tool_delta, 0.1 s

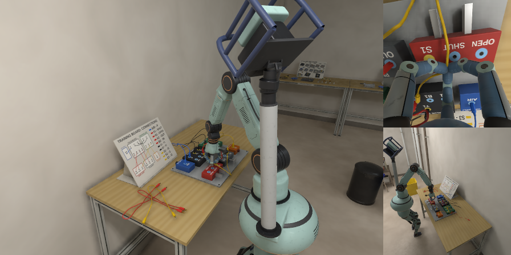R 123 776 1257, 0 100 0, -93 0 -36, 0, tips 0 -7 133, 7 4 134, -5 4 133. Base. Camera 1661, 0 39 92, 100 0 0

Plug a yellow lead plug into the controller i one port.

R516495496500500500500t500509493i486492490m512492490
